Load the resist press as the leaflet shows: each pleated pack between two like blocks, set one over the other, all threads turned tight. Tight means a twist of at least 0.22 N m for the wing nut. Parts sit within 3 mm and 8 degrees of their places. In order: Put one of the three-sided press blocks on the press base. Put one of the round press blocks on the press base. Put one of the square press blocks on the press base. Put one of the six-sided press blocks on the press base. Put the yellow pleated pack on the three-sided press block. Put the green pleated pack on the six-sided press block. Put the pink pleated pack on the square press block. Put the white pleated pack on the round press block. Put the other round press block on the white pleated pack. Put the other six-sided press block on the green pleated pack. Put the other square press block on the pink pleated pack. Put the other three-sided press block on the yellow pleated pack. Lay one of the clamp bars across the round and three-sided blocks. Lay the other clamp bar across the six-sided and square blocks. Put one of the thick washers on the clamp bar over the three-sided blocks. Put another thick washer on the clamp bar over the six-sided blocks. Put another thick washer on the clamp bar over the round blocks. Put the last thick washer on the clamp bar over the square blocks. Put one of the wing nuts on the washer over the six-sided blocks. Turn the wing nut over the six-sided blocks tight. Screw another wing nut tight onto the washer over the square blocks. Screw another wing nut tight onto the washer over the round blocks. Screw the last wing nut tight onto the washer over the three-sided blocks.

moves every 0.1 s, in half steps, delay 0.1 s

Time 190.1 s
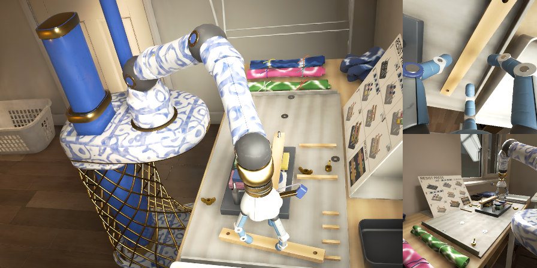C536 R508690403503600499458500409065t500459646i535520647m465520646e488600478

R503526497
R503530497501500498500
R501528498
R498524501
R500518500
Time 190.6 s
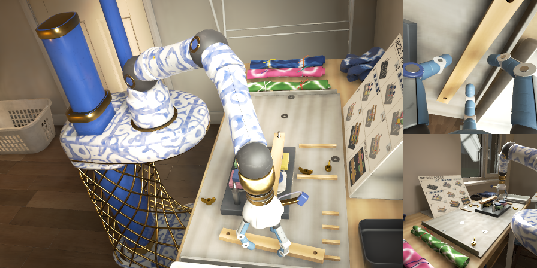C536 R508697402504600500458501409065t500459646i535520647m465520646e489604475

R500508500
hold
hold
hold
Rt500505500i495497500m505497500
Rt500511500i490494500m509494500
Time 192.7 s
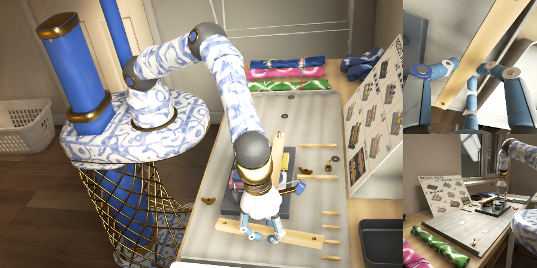C536 R508686406503600500469501405027t500472647i513513643m486513643e488592483

R489432601505420503500
R487446610503410503500
R485458616504406505500t500515494i495490496m505491497
R487470622504404505500
R487480624504400505500
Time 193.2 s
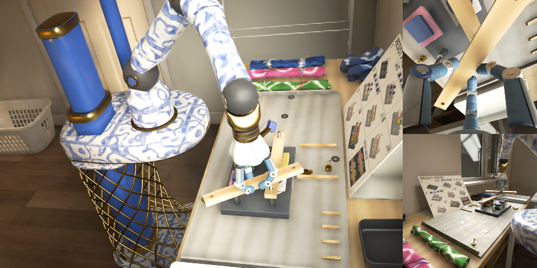C536 R504670435501600502546502411027t500472647i513513643m486513643e476569503

R488490620504404505500
R489500613502410506500
R490512590501428504500
R493522556501452504500
R497520528503476503500
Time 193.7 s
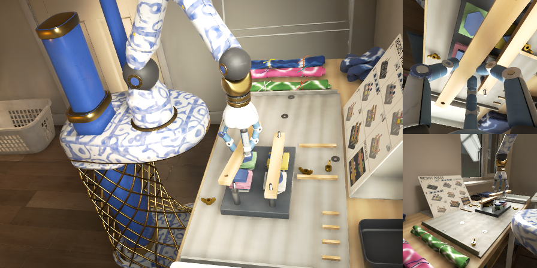C536 R501670463496600501595504468027t500472647i513513643m487512643e464559514

R499510513502492501500i496489496m504490496
hold
hold
Ri494492496m506492496
R502504499501500502500
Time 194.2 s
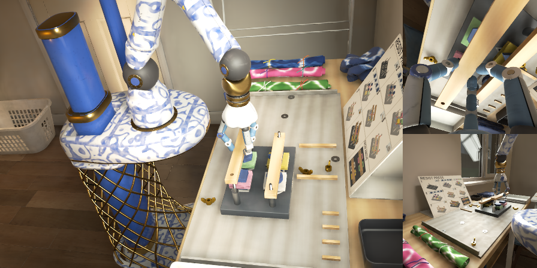C536 R500673465495600501597505475027t500472647i513512643m487512643e464559514

R502510499502500506500
R502514499502500506500e523510500
R500510500e517506501
R498506501
R498508501
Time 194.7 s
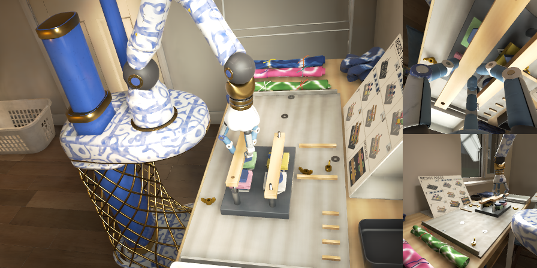C536 R501675465492600502596508475027t500472647i513513643m487513643e468561514

R500508500
hold
hold
hold
R500504500
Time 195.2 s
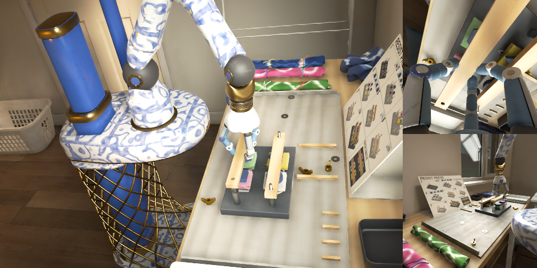C536 R500676465492600502596508475027t500472647i513513643m487513643e469561514

R500512500
R500520500
R500524500
R500522500
R500516500
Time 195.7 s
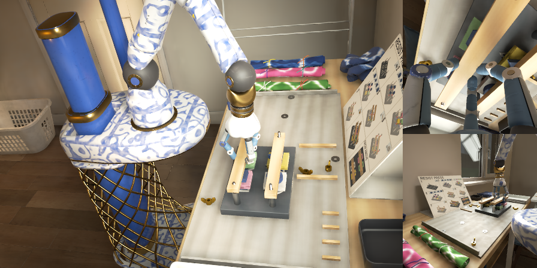C536 R500682465492600502596508475027t500472647i513513643m487513643e472563512

R501510502
R501506502
R500502500
hold
hold
R500500500t500508497i497495498m503496498
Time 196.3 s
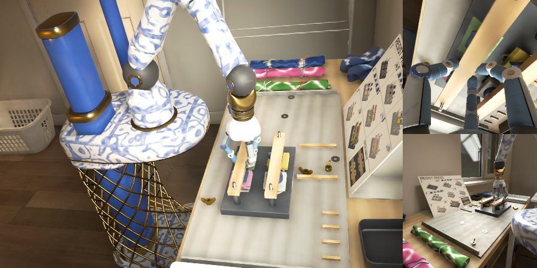C536 R501683465492600502596508475027t500472647i513513643m487513643e473564512

R500502500t500499500i499500500m501500500
Ri501500500m499500500
Rt500499500i502501500m498501500
Rt500499500i503501500m497501500
Rt500498500i503501500m497501500
R500496500t500494500i511503502m490503502
R500492500t500496499i512503502m489503502
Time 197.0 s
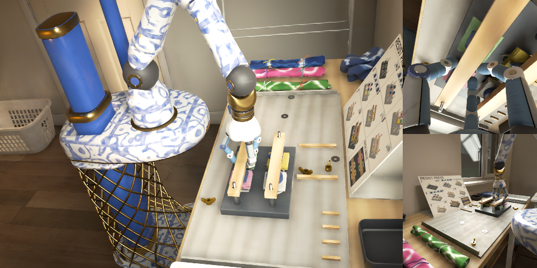C536 R501683465492600502596508475034t500468647i516515643m484514643e473564512

R502480506t500499499i511502502m489502502
R506466513499498496500t500501500m493501502
R514456527498498492500i504500501
R517452539497500490500m498500501
R517460537498502492500
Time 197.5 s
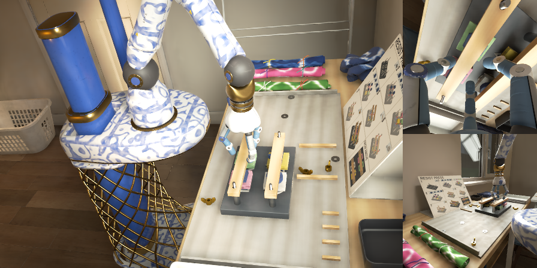C536 R503675469496600501597504476051t500466647i528517646m472517646e464559517

R513474525498500494500m499500500
R508488512
hold
hold
hold
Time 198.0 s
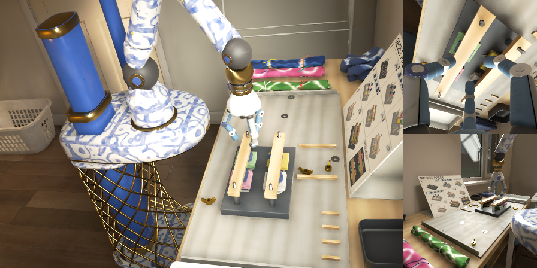C536 R505671474499600500597500476051t500466647i529517646m471517647e460557519

Rt500498501i503502502m498501501
Rt500486504i512507504m488507504
Rt500471504i527516504m473515504
Rt500463500i535520499m465520499
Rt500469496i530517496m470517496
Rt500479496
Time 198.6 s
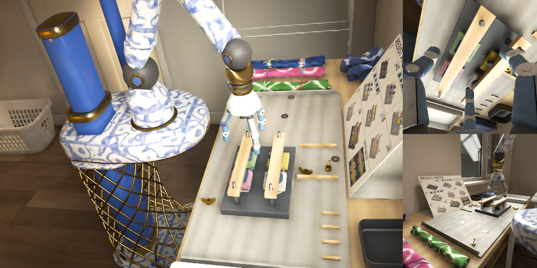C536 R505671474499600500597500476129t500428649i563536649m437536649e460557519

Rt500489497
Ri503502499
hold
R504496505499502498500t500511500i495497500m505498500
R508488512499504498500t500514500i489494500m510495500
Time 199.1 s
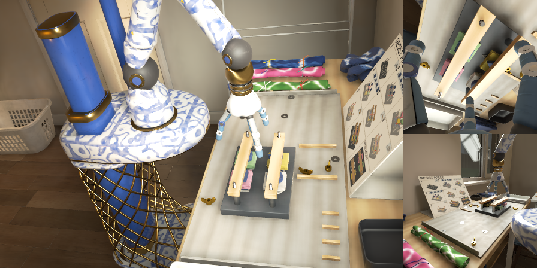C536 R505670474500600500597500475142t500420647i570540647m431540647e460557519

R515486529500510500500t500512500i490494500m510494500
R526494549500516500500t500508499i491495499m509495499
R538504568500522500500t500506500i490494500m509495500
R544512583502526499500t500505500i490494500m509494500
R546520589502528499500t500505500i489494500m510494500
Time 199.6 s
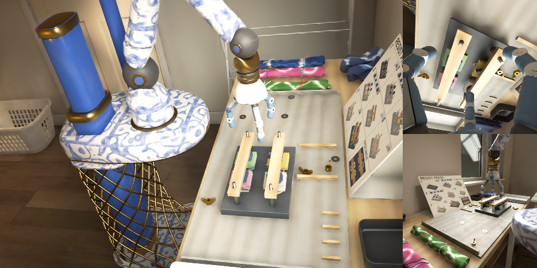C536 R513670489500600500591500460109t500436647i553530647m446531647e460556524

R548526590502528499500t500506500i490494500m510494500
R548528588501526498500t500507500i490494500m510494500
R548532588499526498500t500508500i490494498m510494499
R546534589500528500500t500508500i490494494m510494495e538524547
R545536587502528499500t500509500i490494490m510494491e539526549
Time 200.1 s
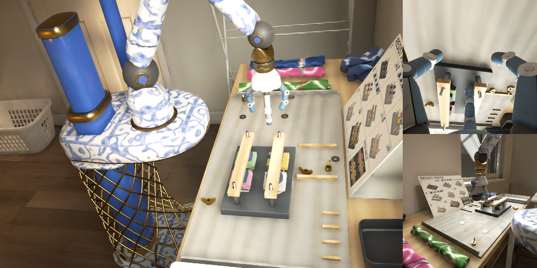C536 R525678513499600499578500437077t500447647i537521644m462522645e469561535

R545538585501526498500t500509500i489494488m511494487
R544542583501526498500t500511495i490494491m510494490
R541546578501524498500t500512491i491495496m509495495
R535546565501520498500t500511488i497499499m503498499
R526540547501516498500t500512491i497499500m504498500
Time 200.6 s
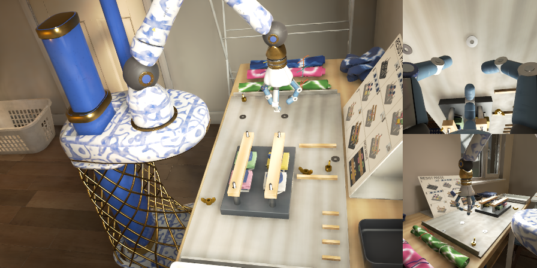C536 R536690535500600499561500421044t500464638i523513633m476514633e480570547

R516532527502510499500t500509495
R506522513t500507498
Rt500496503i497498499m503498499
Rt500497502i494496497m506496497
Rt500499499i500499500m499500500
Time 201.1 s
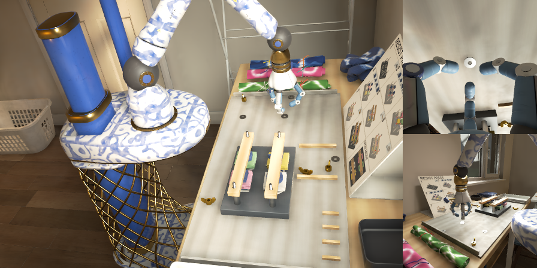C536 R538695539500600500558500418035t500469636i520512632m480511632e483574550

R502500499t500505497m498501501
R502508499i503502501m497502501
R499522498
R499532498
R500532500t500501500
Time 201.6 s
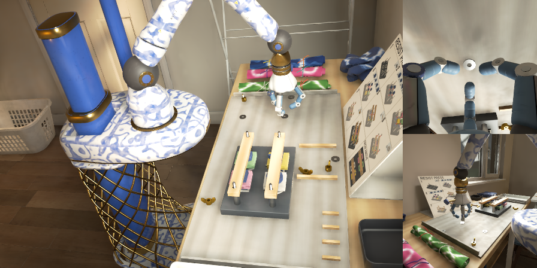C536 R539699538500600500558500418034t500474633i521512632m479512632e486576550

R500528500
R498520501
R500512500
R500506500
R500504500
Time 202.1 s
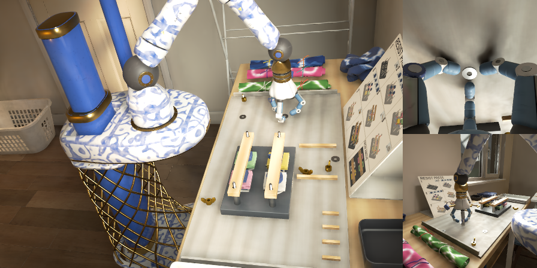C536 R539704539500600500558500418034t500475633i521512632m478512632e488578550

hold
hold
Rt500505500i496498500m504498500
hold
Ri496498500m504498500
Rt500503500i496498500m504498500
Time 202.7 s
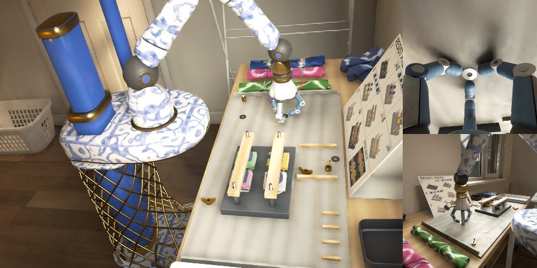C536 R539704539500600500558500418026t500479632i518511632m482511632e489578550

Rt500503500i496498500m504498500
Rt500503500i496497500m504498500
Rt500503500i496497500m504498500
Rt500504500i496497500m504498500
Rt500500499i499499499m501499499
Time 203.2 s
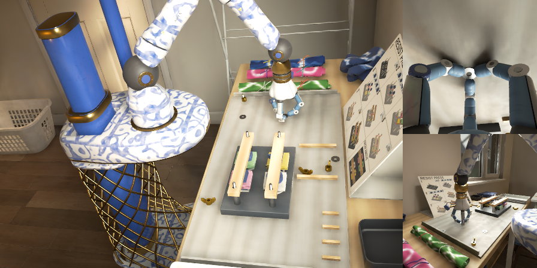C536 R539704539500600500558500418017t500483633i514508633m486509633e489578550

Rt500502498i496498497m504498497
R500498500m505497496
R500490500
R500484500m504497497
R500482500
R498474492
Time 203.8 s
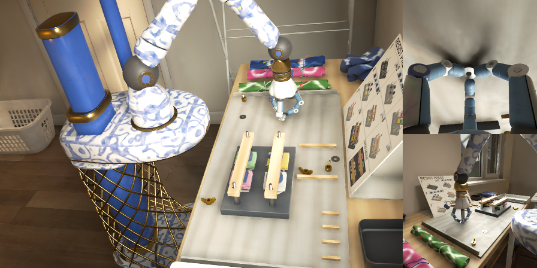C536 R539702539500600500558500418017t500482632i514508632m486508632e487577550

R495462481500502500500
R490448457500504500500
R486440427498508501500
R480438406500510500500
R476440394500510500500
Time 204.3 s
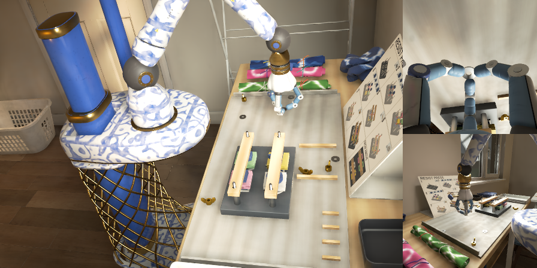C536 R536689527500600500554500416017t500482632i514508632m486508632e480568542

R477446388499510502500
R477452388499510502500e485484463
R477460390500510500500e492490463
R476472393500510500500
R481490410498510501500
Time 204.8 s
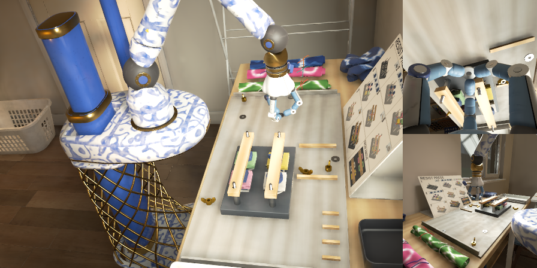C536 R530676497501600501546500411017t500482632i514508632m486508632e476564530

R488508443
R494514473498502501500
R497508488
hold
hold
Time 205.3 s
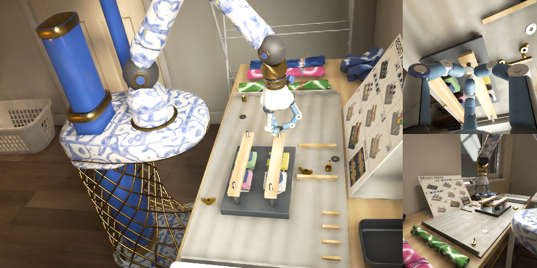C536 R528677486500600500543500410017t500482632i514508632m486508632e478565527

hold
R500504500502500499500
R500508500504500499500
R499508498
R500508500
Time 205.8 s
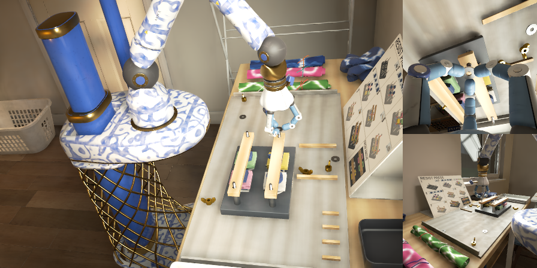C536 R528678486501600501543501410017t500482632i514508632m486508632e478566526

R498508501
R500508500
hold
R500502500
hold
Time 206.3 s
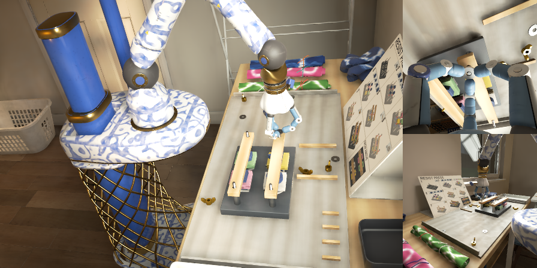C536 R528680486501600501543501410017t500482632i514508632m486508632e479566526

hold
R500510500t500501499i498499499m502498499
R500518500t500501500i499500500m501500500
R500518500t500499500i501501500m499501500
R500512500t500498500i502501500m498501500
R500506500t500497500i503501500m497501500
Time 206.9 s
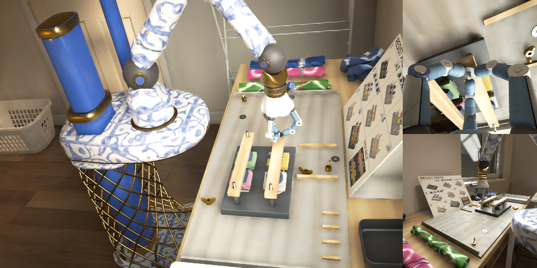C536 R528683486501600501543501410018t500482632i514508632m485509632e481568525

Rt500493500i507504500m493504500
R498496501t500495500
R499492502
R496484514
R488478530
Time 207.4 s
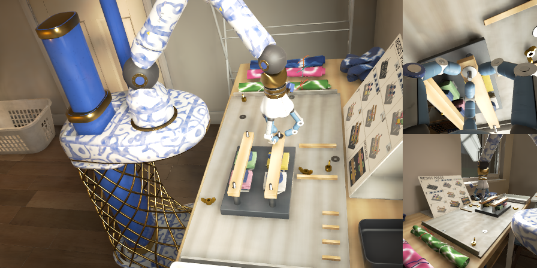C536 R527683486501600501543501410033t500475632i521512632m479512632e479567526

R475480559
R466490586
R461500605
R458508610
R456516610
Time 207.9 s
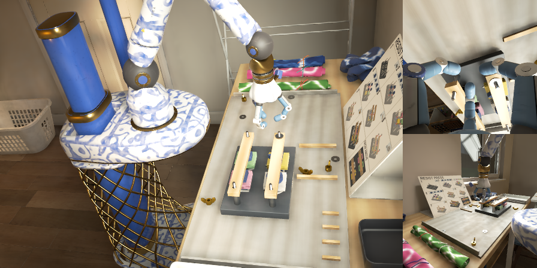C536 R519680507501600501543500410034t500475632i521512632m478513632e467559534

R456520610
R456526610501500502500
R458530608
R461536598500500500500
R466538585
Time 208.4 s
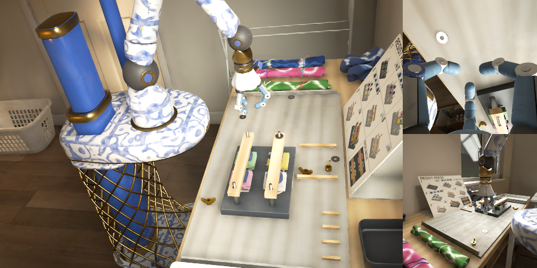C536 R507687536500600500543500410034t500475632i521512632m478513632e460558544

R477538558
R488532532
R495518512
hold
hold
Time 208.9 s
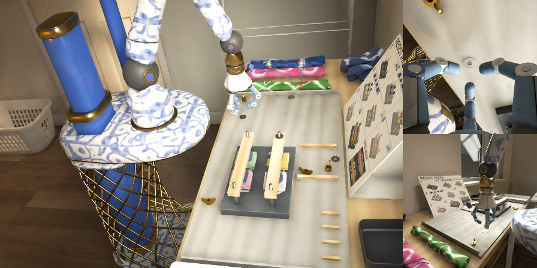C536 R503695547500600500543500410034t500475632i521512632m478513632e463561549

hold
R499514498
R499530498
R501536498
R501532498
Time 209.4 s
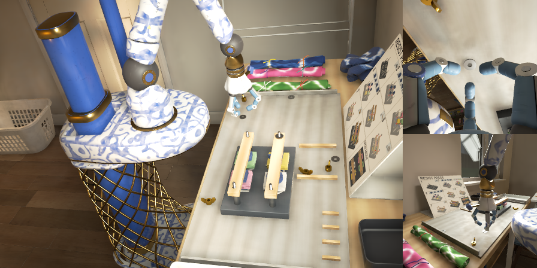C536 R503699547500600500543500410034t500475632i521512632m478513632e469563550

R500524500
R500516500
R500508500500500500500
R500504500
R500502500
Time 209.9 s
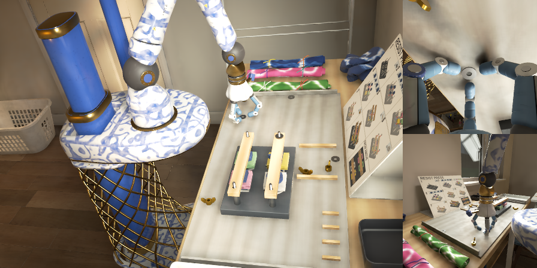C536 R503704546500600500543500410034t500475632i521512632m478513632e473566550

hold
hold
Rt500505500i496498500m504498500
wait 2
Rt500503500i496498500m504498500
Ri496498501m504498501
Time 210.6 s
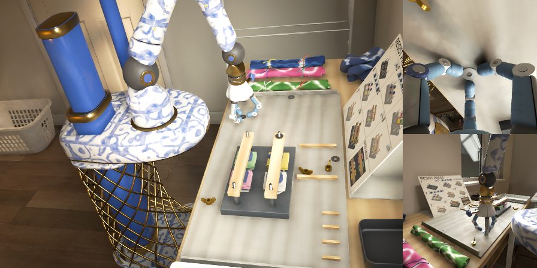C536 R503704546500600500543500410025t500480632i518510632m482511632e473566550

Rt500503501m504498501
Rt500503500i496498500m504497500
Rt500504500i495497500m504497500
Rt500501500m502499500
Ri498499499m502499499
Rt500502498i496497497m505497497
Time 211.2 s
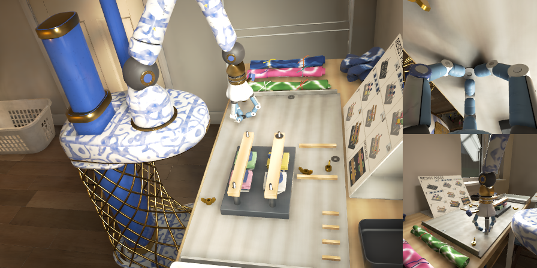C536 R503704546500600500543500410018t500483633i514508633m485509633e473566550

hold
R498498501m505497497
R498492501i496498497
R500486500
R500482500
R500474492
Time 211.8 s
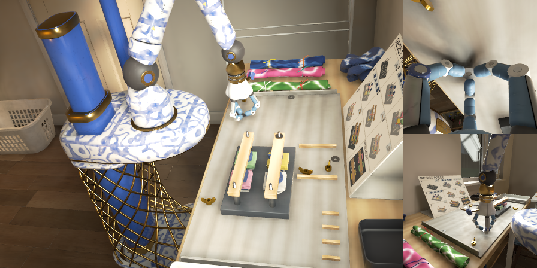C536 R503701546500600500543500410017t500482632i514508632m485508633e470564550

R500462479
R501448454
R503438424
R504438403
R504440389
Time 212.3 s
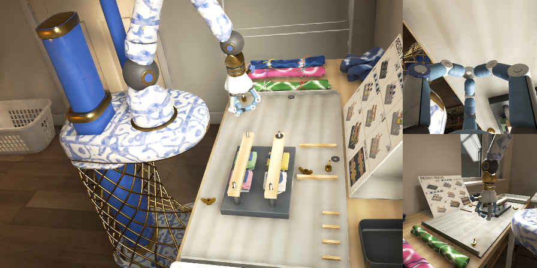C536 R503687531501600501543500410017t500482632i514508632m485508633e459557539

R503446385e472488460
R504452381
R504462382
R503472387497500503500
R503490408
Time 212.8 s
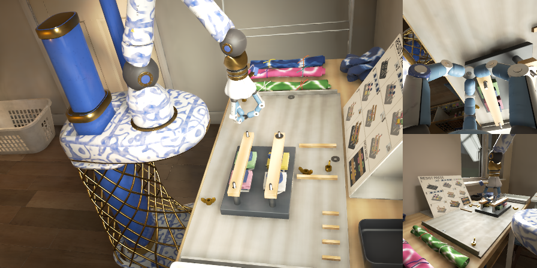C536 R505676501500600501543501410017t500482632i514508632m485508633e456555530

R503508437
R503514466
R502508487
hold
hold
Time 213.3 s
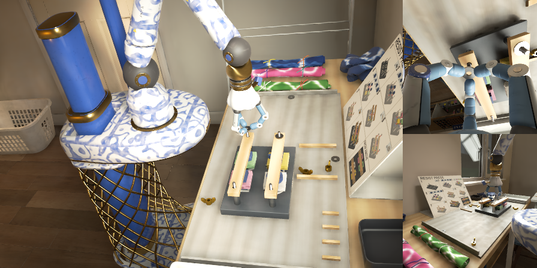C536 R505677491500600500543500410017t500482632i514508632m485508633e461557528

R498504501
R498508499
R499508498502500499500
R502506499
R500506500
R500508500
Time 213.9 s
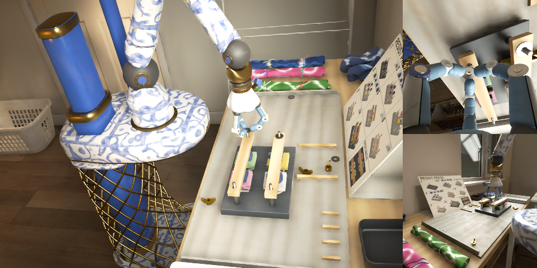C536 R505679491500600501543501410017t500482632i514508632m485508633e463558528

hold
hold
hold
R500510500i498498499m503498498
R500518500t500501499i499499499m501499499
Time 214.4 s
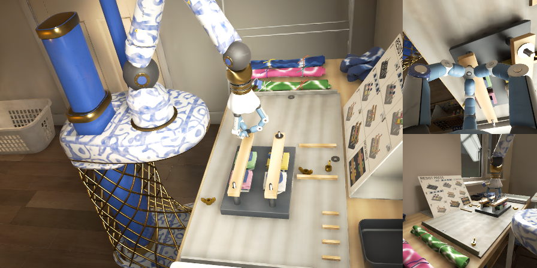C536 R505680491500600501543501410017t500482632i514508632m485508633e464558527

R500518500t500499500i501500500m499500500
R500512500t500498500i501501500m499501500
R500506500t500497500i502501500m498501500
Rt500495500i505503500m495503500
R498496501t500495500i507504500m494504500
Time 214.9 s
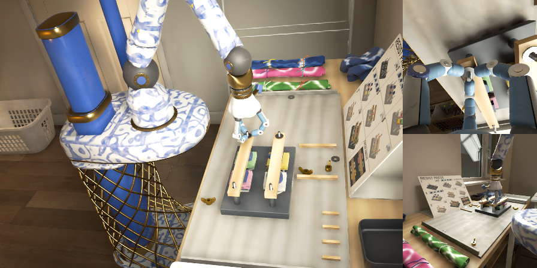C536 R505684491500600501543501410021t500480632i515508632m484509633e467559527

R500490500t500496500m495503500
R508478498500496500500
R523466493500490500500
R556464484500478500500
R587472477498466501500
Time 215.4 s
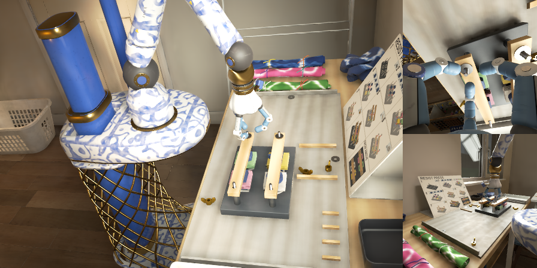C536 R509678490500600501548501412033t500475632i522512632m479512633e466559527

R606486472498456501500
R614500470500452500500
R615514467500452500500
R616524469499452498500
R614534470499452498500e579574469
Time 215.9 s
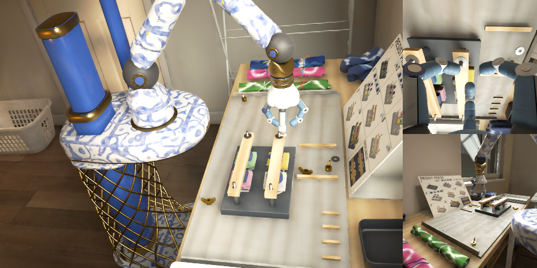C536 R538677483498600500579501439034t500475632i522512632m478512633e486572522

R610544469499454498500e576582466
R599554474499460498500e564584463
R581560477499466496500e553578466
R552554485499478496500
R525542493501490496500
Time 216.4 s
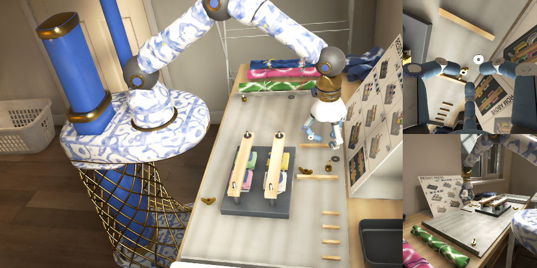C536 R564691476499600500596501472034t500475632i522512632m478512633e502593513

R508524498
R502508499499500498500
hold
hold
hold
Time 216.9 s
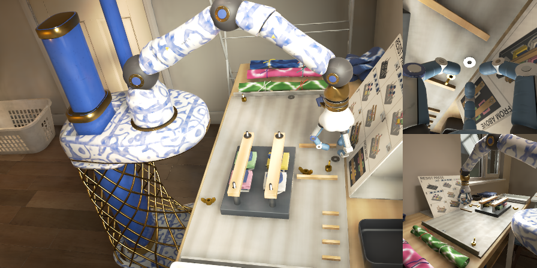C536 R566695476500600500597500474034t500475632i522512632m478512633e503595512

R500516500
R500530500
R500534500
R500532500
R500524500
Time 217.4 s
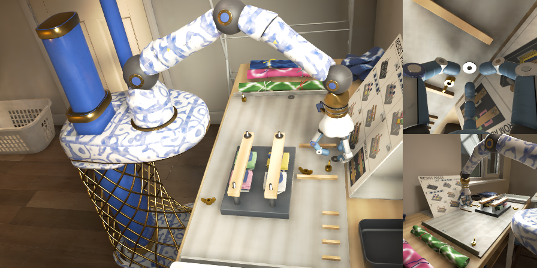C536 R566702476500600500597500474034t500475632i522512632m478512633e505599512

R500516500
R500510500
R500506500
hold
hold
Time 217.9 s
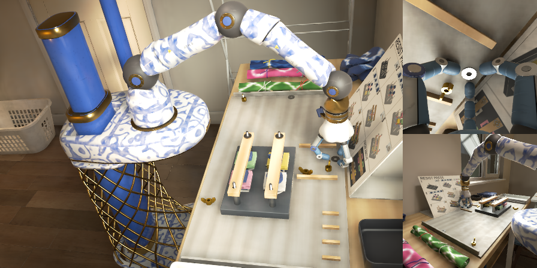C536 R566704476500600500597500474033t500475632i522512632m478512632e506600511

Rt500506500i496498500m504498500
hold
Rm504498500
Rt500503500i496498500m504498500
Rt500503500i496498500m504498500
Ri496498500m504497500
